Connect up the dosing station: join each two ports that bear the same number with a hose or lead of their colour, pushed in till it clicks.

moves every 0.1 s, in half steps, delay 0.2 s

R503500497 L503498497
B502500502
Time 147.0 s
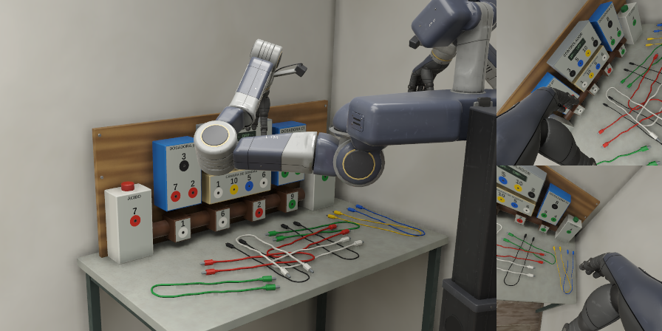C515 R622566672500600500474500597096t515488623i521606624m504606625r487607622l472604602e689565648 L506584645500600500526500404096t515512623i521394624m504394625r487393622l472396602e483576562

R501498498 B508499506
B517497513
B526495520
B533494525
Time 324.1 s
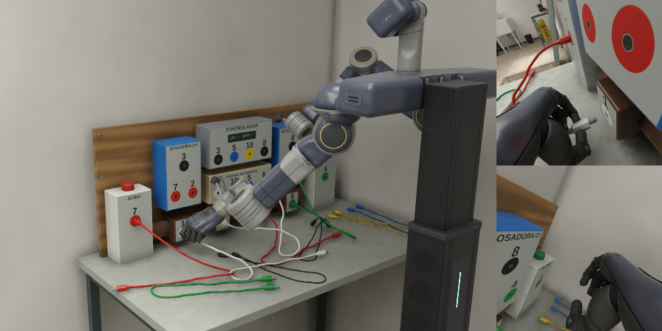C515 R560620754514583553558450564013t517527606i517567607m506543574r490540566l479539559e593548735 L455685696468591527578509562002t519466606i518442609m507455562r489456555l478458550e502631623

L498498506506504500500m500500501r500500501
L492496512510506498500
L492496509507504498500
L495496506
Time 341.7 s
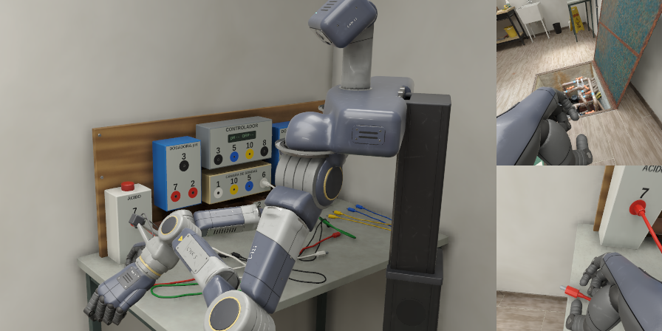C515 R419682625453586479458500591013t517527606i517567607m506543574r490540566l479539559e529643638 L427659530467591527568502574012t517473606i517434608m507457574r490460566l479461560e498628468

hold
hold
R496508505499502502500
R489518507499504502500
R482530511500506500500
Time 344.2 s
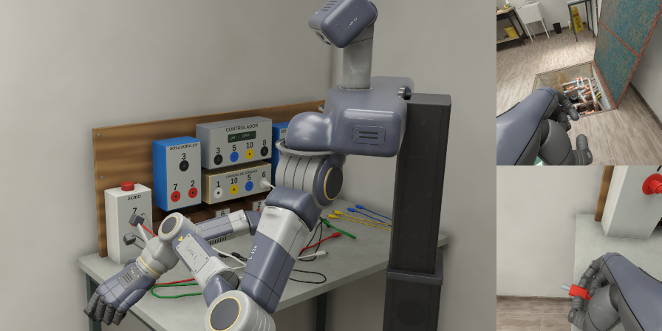C515 R414695628452586481464500593002t518534606i519558608m506544566r490540559l479540554e523641635 L427659530467591527568502574012t517473606i517434608m507457574r490460566l479461560e498628468

Rt502515491i501485490m500501498r500501498l500501498
Rt502517490i503483489r500501499
Rt502520488i504480486m500501499l500501499
Rt503523486i505478484r499501499
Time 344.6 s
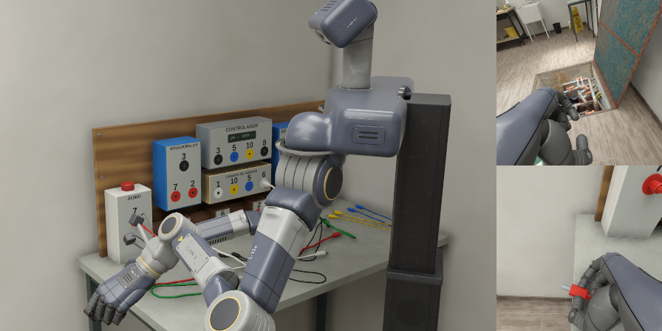C515 R414695628452586481464500593002t518534606i519558608m506545563r490541557l478541551e523641635 L427659530467591527567502574012t517473606i517434608m507457574r490460566l479461560e498628468

Rt503521487i504479485r499501499
Rt502518490i503482488m500500499l500501499
Rt503520488i504480487r500501499
Rt503523486i505478484
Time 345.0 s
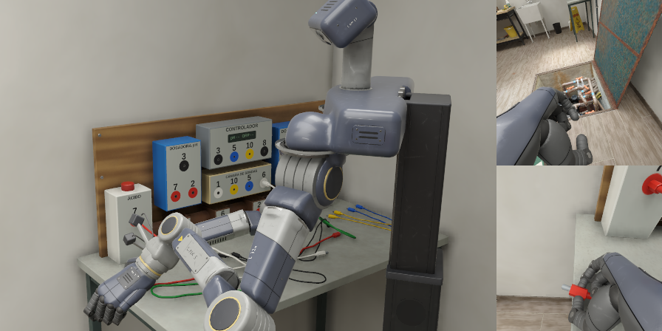C515 R414695628452586481464500593002t518534606i519558607m506545562r490542556l478542551e523641635 L427659530467591527568502574012t517473606i517434608m507457574r490460566l479461560e498628468

Rt503525483i505476481
Rt504528480i506474478m500500501l500499501
R503498500
R504490501
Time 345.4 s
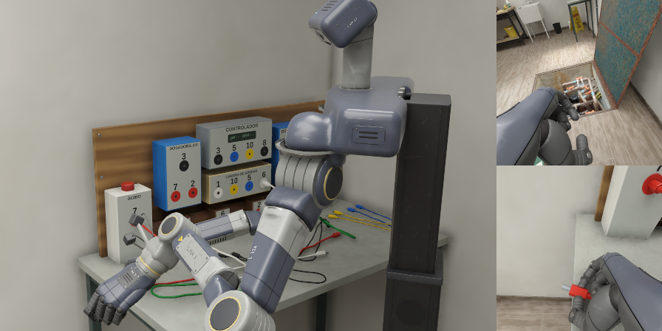C515 R414695628452586481464500593002t517534605i519558607m506545562r490543555l478542550e523641635 L427659530467591527568502574012t517473606i517434608m507457574r490460566l479461560e498628468

R504476501t504524484i506476482m500500499r500501500l501500500
R507454498t503520488i504479486m500501498r500501498l500501498
R515436495t503516491i504483489e508500512
R523422491t502512494i503486492r500501499l500501499e512500513
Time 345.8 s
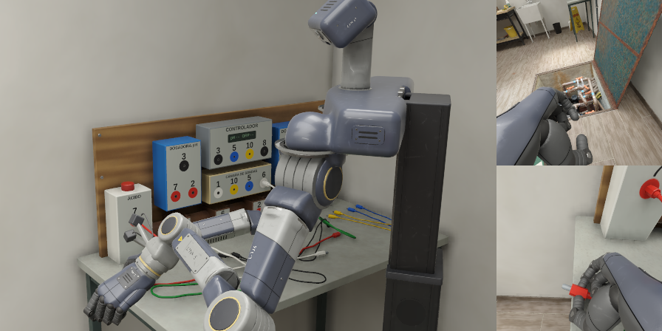C515 R414690628452586481464500593002t517535606i518558607m506545562r490543555l478542550e524641636 L427659530467591527568502574012t517473606i517434608m507457574r490460566l479461560e498628468

R532414493502504501500t502514492i503484490m500500501r500500501l501500501e513502509
R540418505503512500500t502517490i504482488
R549428523503522497500t503521487i505479485l501499501
R558442549504536495500t503523485i505477483
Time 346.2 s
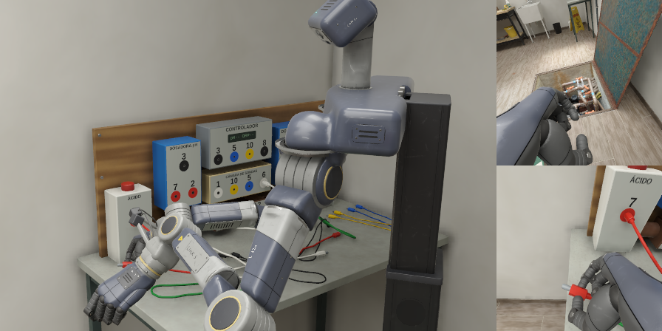C515 R421673627451586484468499595003t518534606i519558608m506546562r490544555l478543550e527642638 L427659530467591527567502574012t517473606i517434608m507457574r490460566l479461560e498628468

R566454570505548494500t504526483i506475481m500499501
R569460583505556494500t504528480i507474478
R569462588505560494500e489492509
R567464591504562493500e481486516
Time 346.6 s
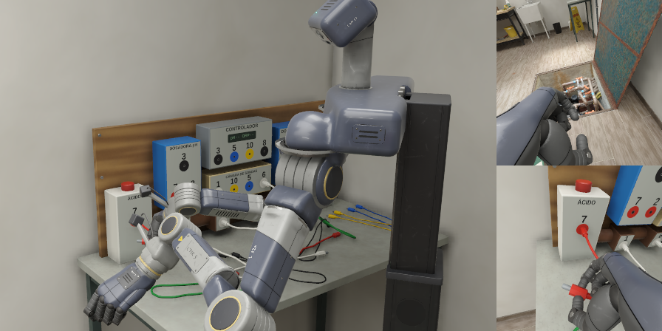C515 R434662641452588503500497600002t518534606i518558607m506545563r490544555l478542550e529643638 L427659530467591527567502574012t517473606i517434608m507457574r490460566l479461560e498628468

R564466594502562491500t504527481e479484516
R558468595502562491500e476480516
R551470594502560494500e472480508
R541474585502552494500e471492478
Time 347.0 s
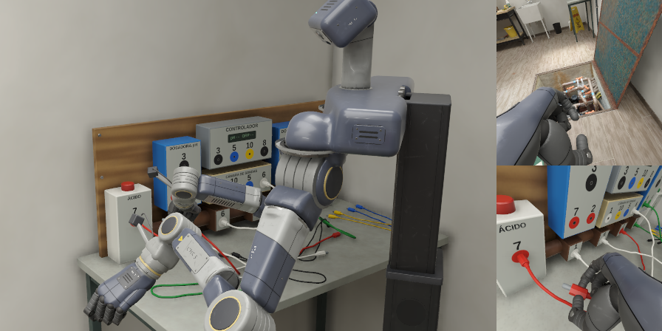C515 R448655662464590523544494590002t518535606i518558607m506545563r490544555l478542550e525640641 L427659530467591527568502574012t517473606i517434608m507457574r490460566l479461560e498628468

R533478575501546496500t503525482i506475480e467496456
R524486570501538496500t504527481i507473478e465488470
R508494570501530496500e466476500
R491502566501520498500t503526482i506474479
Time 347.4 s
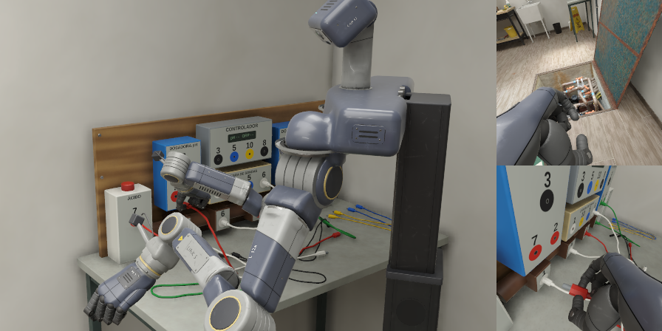C515 R456650679477591534572492569002t518535606i518558607m506545563r490544555l478542550e519638636 L427659530467591527567502574012t517473606i517434608m507457574r490460566l479461560e498628468

R479508556
R476510540502502501500t504527481i507473478
R482508524
R491504513500500500500
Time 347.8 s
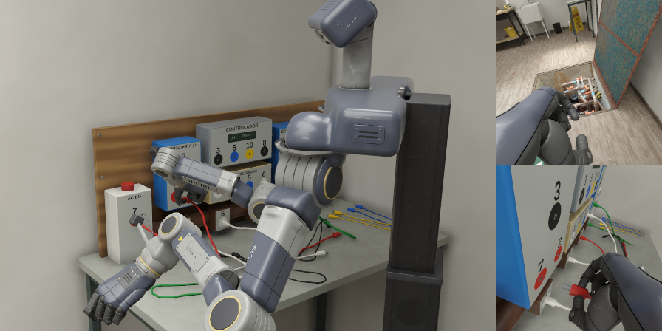C515 R452652691481591537578491562002t517535606i519558607m506545563r490544555l478542550e513632639 L427659530467591527568502574012t517473606i517434608m507457574r490460566l479461560e498628468

Rt503524484i506476481m500501499
Rt503520488i505479485m500501498r499501499l500501499
Rt502516491i504482489r499501498
Rt501512494i503486492r500501499
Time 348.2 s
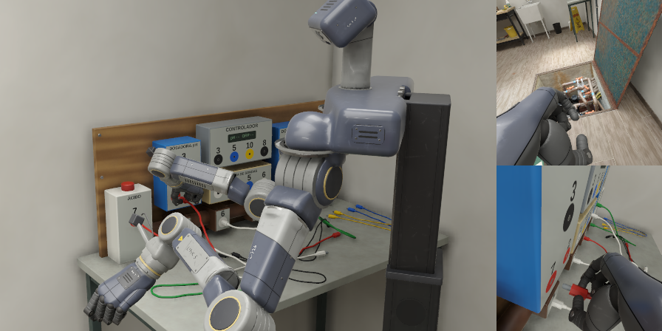C515 R451653693481591537578491562002t518535606i518558607m506546562r490544555l478542550e512631640 L427659530467591527568502574012t517473606i517434608m507457574r490460566l479461560e498628468

R497498503502502501500
R489498509505508504500t501513493i503486491m500500501r500500501l500499501
R487498512505508504500
R492500509502504501500
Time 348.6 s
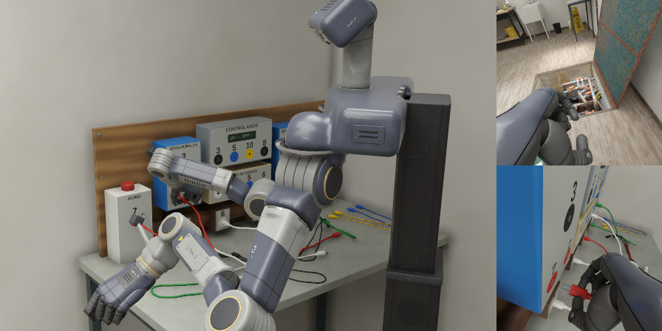C515 R449652694481590539580491560003t518534606i518558608m506546561r490544555l478543550e510629640 L427659530467591527567502574012t517473606i517434608m507457574r490460566l479461560e498628468

R498498506
R499498504
R499498504
R498500506
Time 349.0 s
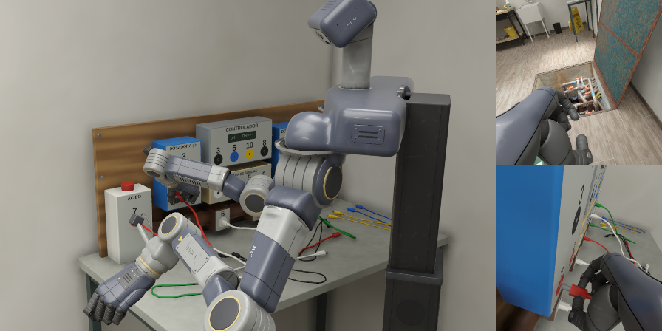C515 R448652696482590540581491558003t517534606i519558608m506546562r490544555l477542550e508627640 L427659530467591527567502574012t517473606i517434608m507457574r490460566l479461560e498628468

R496500507
R496498507
R495498509t502515492i503484490m500499501r500499500l501500500
R494498510t502518490i504482487
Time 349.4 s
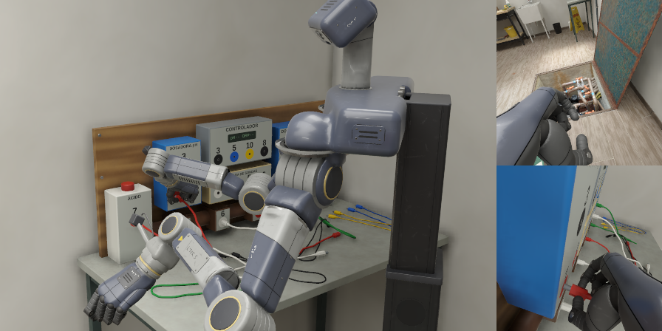C515 R447653697482590540581491558003t517534606i519558608m506546562r490544555l477542550e507626641 L427659530467591527568502574012t517473606i517434608m507457574r490460566l479461560e498628468

R492498509t503520488i504479485
Rt504523486i505477483
Rt505525484i506475481
Rt505527482i506473478
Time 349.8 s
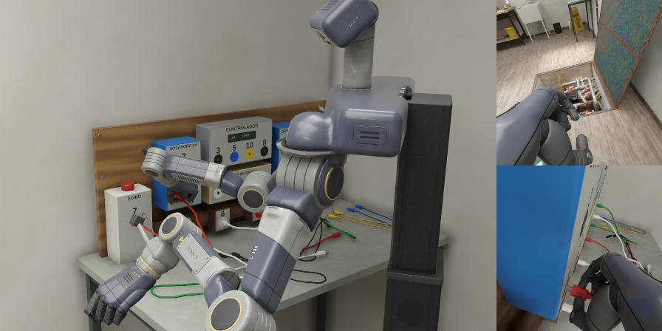C515 R447653698482590540581491558002t516534605i519558607m506545563r490543555l478542550e507625641 L428659530467591527567502574012t517473606i517434608m507457574r490460566l479461560e498628468

Rt506527482
R494496508i507473478
R489496509502500501500
R485496514502502501500
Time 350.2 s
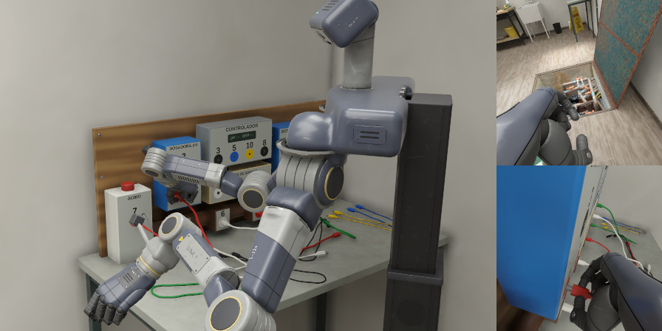C515 R446653698482590540581491558001t516535605i518558607m506545563r490543555l478542550e507625641 L427659530467591527568502574012t517473606i517434608m507457574r490460566l479461560e498628468

R487496512500504500500
R484494515
R480494517500502503500t506526481i507473479
R479494519
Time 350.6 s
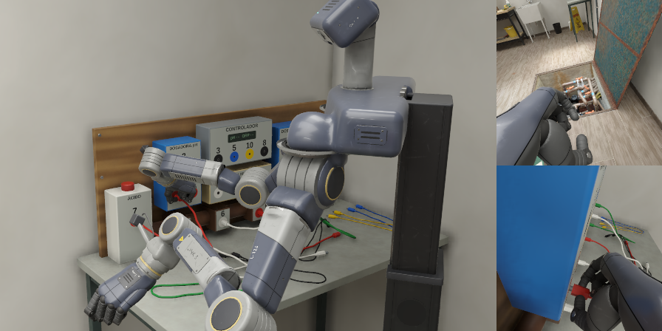C515 R445653699484590540583490555001t515536605i518559607m506545563r490543555l478542550e504622641 L428659530467591527567502574012t517473606i517434608m507457574r490460566l479461560e498628468

R477494520502500501500
R479494522502500501500
Rt509523484
hold
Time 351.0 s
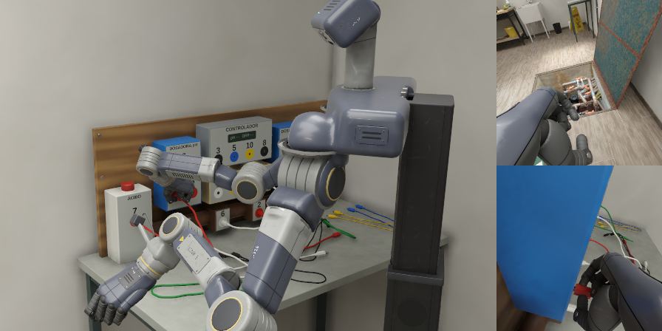C515 R444652700485590541584491553000t512538603i518561607m506545562r490543555l478542550e502619641 L428659530467590527568502574012t517473606i517434608m507457574r490460566l479461560e498628468

hold
hold
R491494508t505513493i504483492
R495494503t500500499i500499500
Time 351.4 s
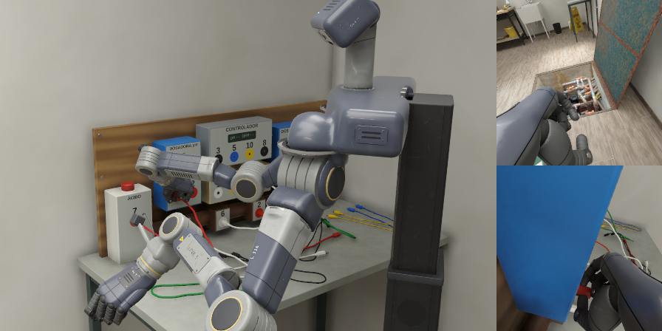C515 R444652700484590541584491553000t512538603i518561607m506545563r490543555l478542550e502618642 L428659530467591527568502574012t517473606i517434608m507457574r490460566l479461560e498628468

R500494500t500499500i500501500
R505494497t500497500i500502499
R511490491t500496501i500502499
R517482483t501492502i500503499m500499503r500499502l500499501 L504498498
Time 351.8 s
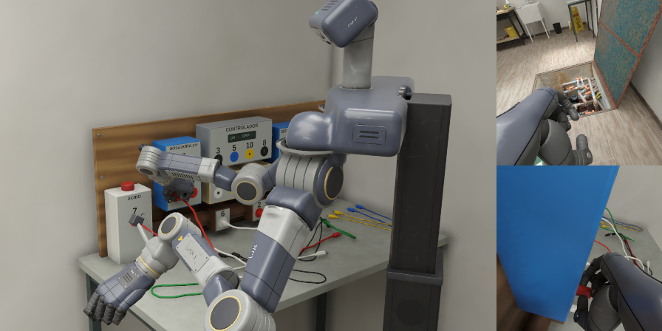C515 R444652700483590541584491554003t512536604i518564608m506545563r490543555l478542550e503621641 L427659530468591527567502574012t517473606i517434608m507457574r490460566l479461560e498628468

R528470471t503493502i499503499m500499506r500498506l501498505
R535466462t504495501i500502500r500499504l500499504
R540470453t504498501i500500501m500500506r500497504l501499506
R543476447m500500506r500499505e515536452
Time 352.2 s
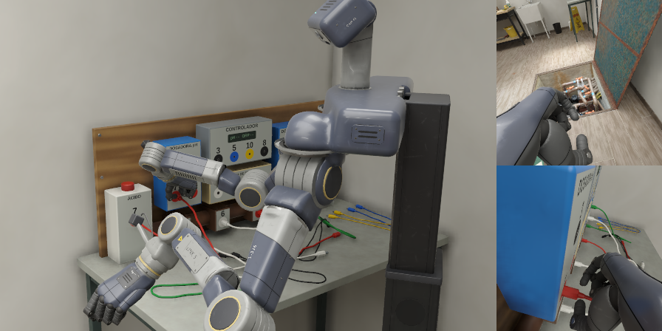C515 R448647694483590541584491554012t514528605i517567607m506544568r490541560l478540554e507626640 L427659530467591527567502574012t517473606i517434608m507457574r490460566l479461560e498628468

R540480450i500499500l501499504e508534423
R536486457r500501503e504524425
R526492472m500500501r500500502e502514449
R513496488
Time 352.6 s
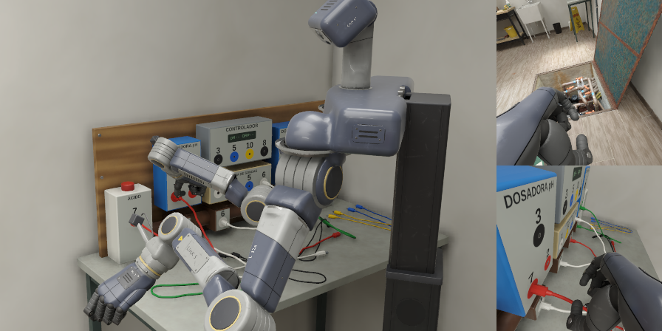C515 R457642684483590541584492554013t517528606i517567608m506544574r490540565l479539559e510633627 L427659530467591527567502574012t517473606i517434608m507457574r490460566l479461560e498628468

Rr500500501
hold
hold
R506500500501494498500 L509498511500508500500
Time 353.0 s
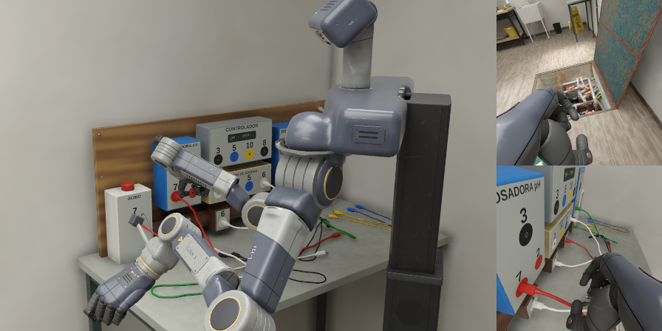C515 R458642682483590541584491554012t517528606i517567608m506543574r490540566l479539559e510634624 L427659530467591527568502574012t517473606i517434608m507457574r490460566l479461560e498628468

R508498499501486496500e513512488 L518498526501516498500
R514498499502474494500e524522475 L532496546501528498500
R517500499505462491500e536532470 L543494566500540500500
R520502498508454488500e551538480 L552496578500548500500
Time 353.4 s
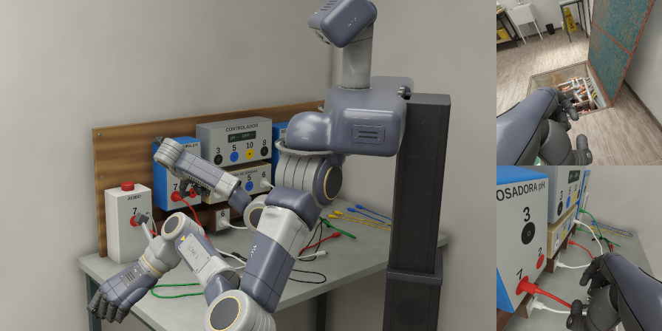C515 R459642682481590540577488563012t517528606i517567608m506543574r490540566l479539559e513637622 L431659536472591531576501565012t517473606i517434608m507457574r490460566l479461560e498627467

R523500498508450488500 L555496586500552497500
R523500498509450489500 L552494584500550497500e471484507
R523502498510450488500 L547494574500544500500e469484508
R521502497511454491500 L535498554500532500500
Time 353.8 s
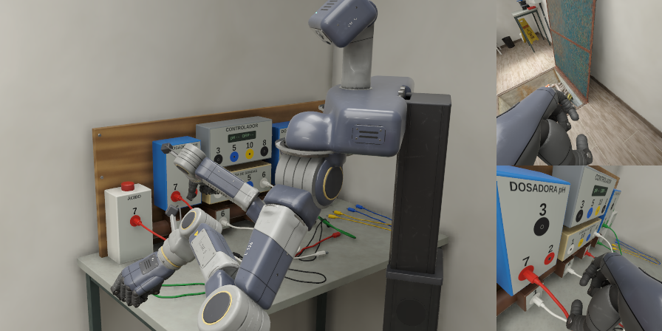C515 R463642681475590537548478585012t517528606i517567608m506543574r490540566l479539559e526645619 L442658554486591539594501533012t517473606i517434608m507457574r490460566l479461560e494624467

R518500497511460493500 L521498534500522500500
R513500498508470497500 L511498515
R510500498505480497500 L505498504
L502498501501500498500
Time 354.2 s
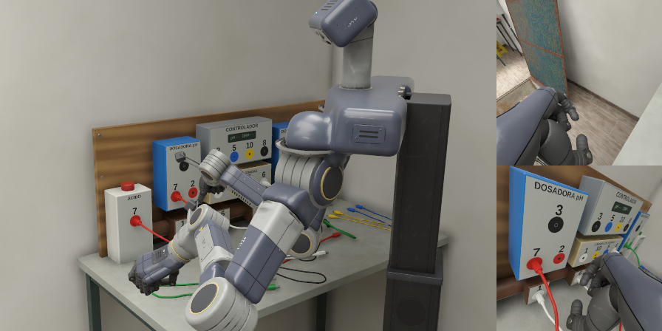C515 R466642681470589535519470593012t517528606i517567608m506543574r490540566l479539559e539650618 L448658562493591540599501516012t517473606i517434608m507457574r490460566l479461560e490623469

R503500500500498500500
R502500501
hold
hold
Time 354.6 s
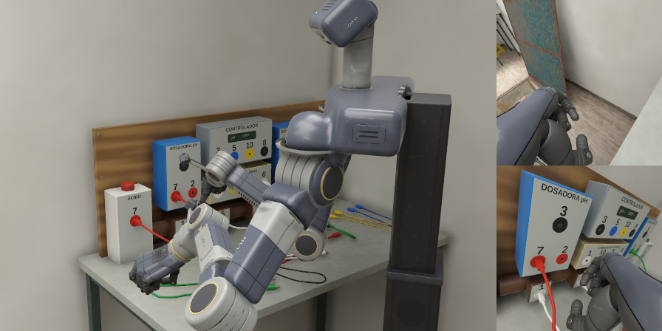C515 R467642681469589535515469594012t517528606i517567608m506543574r490540566l479539559e541651618 L447658562493591541599500516012t517473606i517434608m507457574r490460566l479461560e490623469

hold
L504500498
hold
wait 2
B500498497
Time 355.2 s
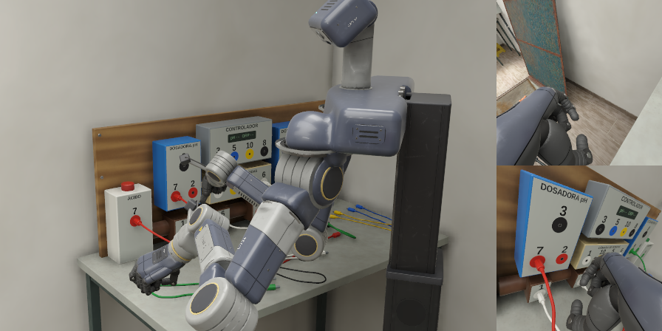C515 R467642681469588535515469594012t517528606i517567608m506543574r490540566l479539559e541651618 L448658562493591541599500516012t517473606i517434608m507457574r490460566l479461560e491623469

B499491488
L502498501 B499480474
B498469460
B496461449
B495454440
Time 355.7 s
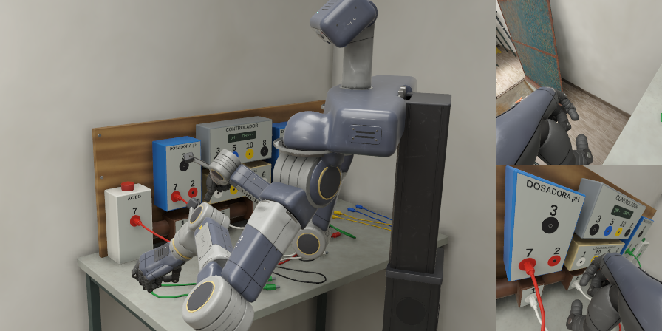C515 R475642689471588537520468593012t517528606i517567608m506543574r490540566l479539559e548651627 L450658572496591542599500511012t517473606i517434608m507457574r490460566l479461560e487623482

B494449432
B493445427
B493444426
B494445427
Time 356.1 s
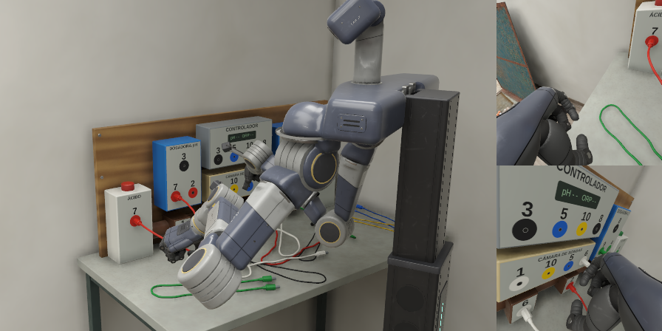C515 R512643724478589541538469587012t517528606i517567608m506543574r490540566l479539559e572651648 L464658614503591541600500492012t517473606i517434608m507457574r490460566l479461560e482623518

B494447430
B494452436
B495458445
B497466455
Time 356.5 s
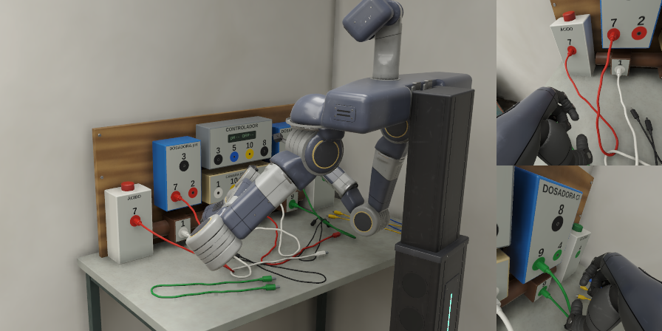C515 R559643753488589545556469577012t517528606i517567608m506543574r490540566l479539559e601651666 L488658656512591539595500470012t517473606i517434608m507457574r490460566l479461560e486623557

B498476467
B499486480
hold
hold
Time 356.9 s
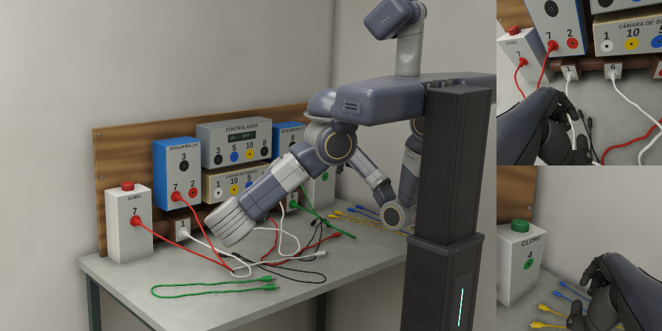C515 R589643765493589546565469570012t517528606i517567608m506543574r490540566l479539559e616651672 L507658677517591537591500458012t517473606i517434608m507457574r490460566l479461560e490623576

hold
hold
hold
L519506503500506500500
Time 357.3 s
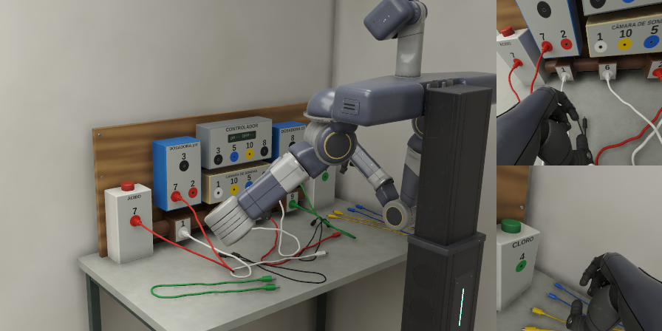C515 R589642764494588546565469569012t517528606i517567608m506543574r490540566l479539559e616651672 L507658677517591537591500458012t517473606i517434608m507457574r490460566l479461560e490623576

L536514504501512498500
L557526507504522498500
L580538511504532498500e503508508
L600548515505540497500e501508517
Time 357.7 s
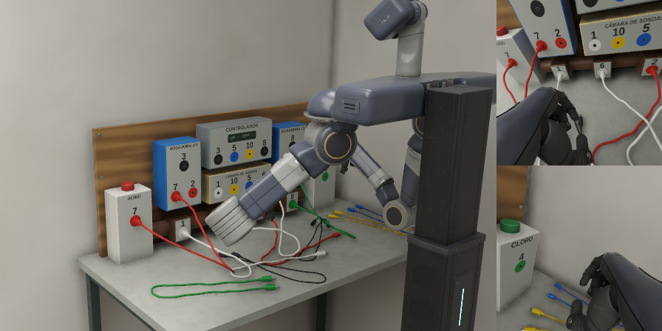C515 R590642765494589546565469569012t517528606i517567608m506543574r490540566l479539559e616651672 L512660678520591537588500452012t517473606i517434608m507457574r490460566l479461560e491624576

L611552518507544495500e502512525
L613552518505544494500e505516534
L612552517505544494500e507516541
L602548516505540494500e508516543
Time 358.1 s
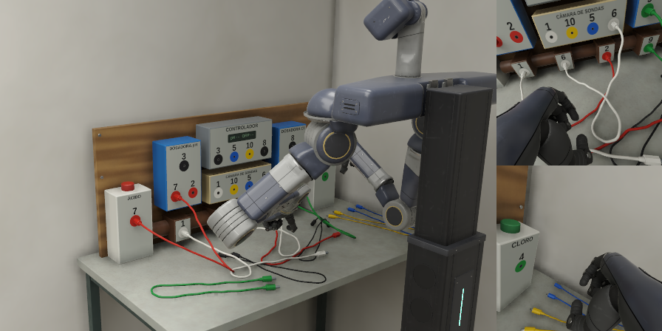C515 R590642765494589546565469569012t517528606i517567608m506543574r490540566l479539559e616651672 L535671682533589532570500428012t517473606i517434608m507457574r490460566l479461560e492627581

L588542514504534495500
L562528508503524497500
L536516504501514498500
L517506501501508498500
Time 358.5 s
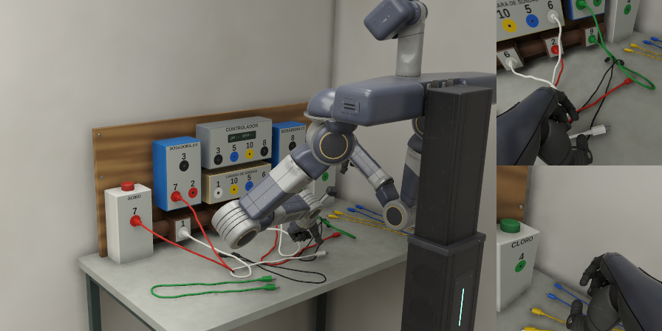C515 R590642765494589546565469569012t517528606i517567608m506543574r490540566l479539559e616651672 L556681685545586524547500412012t517473606i517434608m507457574r490460566l479461560e494630590

hold
hold
hold
hold
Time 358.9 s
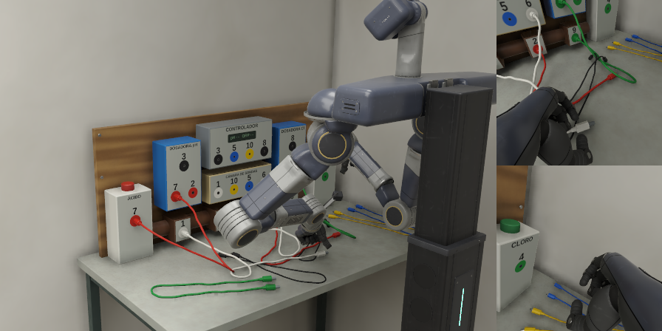C515 R590642765494588546565469569012t517528606i517567608m506543574r490540566l479539559e616651672 L559682685546586522542500409012t517473606i517434608m507457574r490460566l479461560e494631591

hold
L498500499
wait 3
L500508506499500502500
L501518511
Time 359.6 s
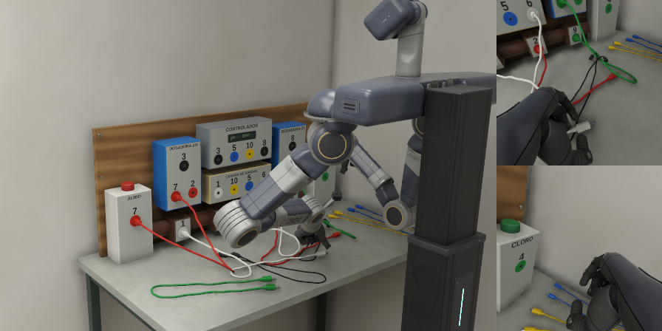C515 R590642765494588546565469569012t517528606i517567608m506543574r490540566l479539559e616651672 L559682685546586522542500409012t517473606i517434608m507457574r490460566l479461560e494630591

L503532518499498502500
L502540523499498504500
L501540517
L499534507t500496500i500504500
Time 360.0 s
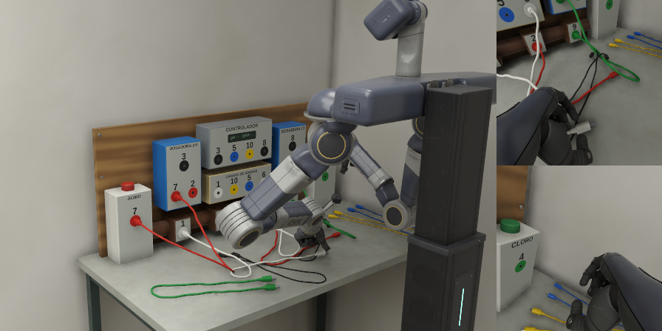C515 R590642765494589546565469569012t517528606i517567608m506543574r490540566l479539559e616651672 L559688688545587521543500410012t517473606i517434608m507457574r490460566l479461560e497633594

L502526501500500500500t500495500i500505500
L500518500i501505500
Li501505500
Li500501500
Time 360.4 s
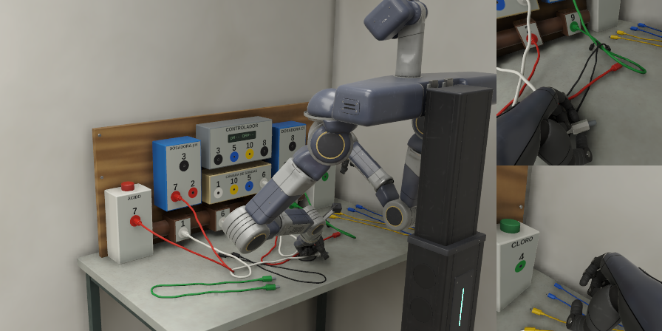C515 R590642765494588546565469569012t517528606i517567608m506543574r490540566l479539559e616651672 L559695690544587521543500410007t517469606i518437608m507457574r490460566l479461560e500636595

Lt500501500
Lt501490495i502512494m500499500r500500498l500500499
Lt503479488i505522486m500500497r500500497l500500497
Lt504472481i507527479
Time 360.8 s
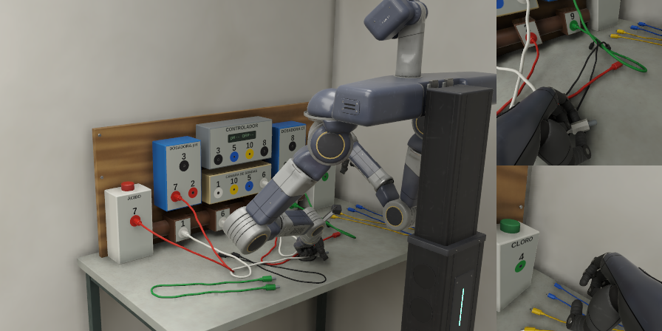C515 R590642765494588546565469569012t517528606i517567608m506543574r490540566l479539559e616651672 L559695691544587521543500410005t517468606i518439608m507457573r490460566l479461560e500636595

Lt504472481i506526479m500500497r500500497l501500497
Lm500500497r500500497
Lm500500497l501499498
Lt504473480i506527479m500500497r500500497l500500498
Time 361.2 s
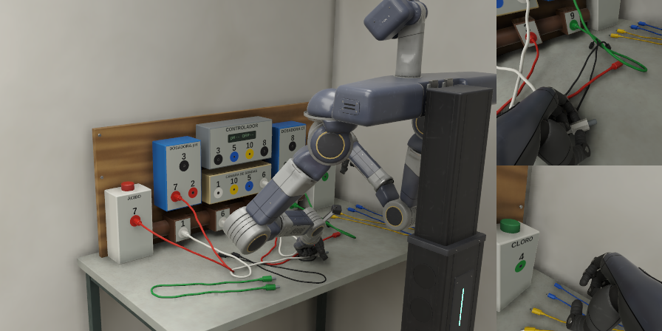C515 R590642765494589546565469569012t517528606i517567608m506543574r490540566l479539559e616651672 L559695691544587521543500410002t518465605i518441607m507457570r490460562l479460556e500636594

Lt504473480m500500497l500500498
L501496498e492492506
L501486498i506528478m500500497r500499498l500499498e489490507
L501466498t504474481i506527480m500499498r500499498
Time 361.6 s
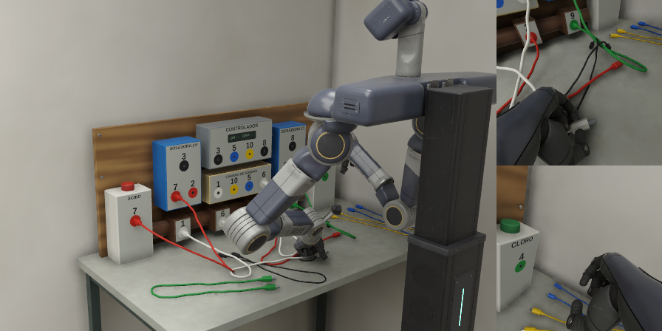C515 R590642765494588546565469569012t517528606i517567608m506543574r490540566l479539559e616651672 L559695690544587521543500410001t518465606i518441607m507457566r490460559l479460554e499635595

L500446500t503478485i505524484m500499497r500499497l500499498
L494432500498494499500t502482488i504521487m500499497l500499498
L485428503494486498500t502486491i504517490r500499498e484484513
L472436508490474497500t502487493i503516492m500499499r499499499l500499499e493492515
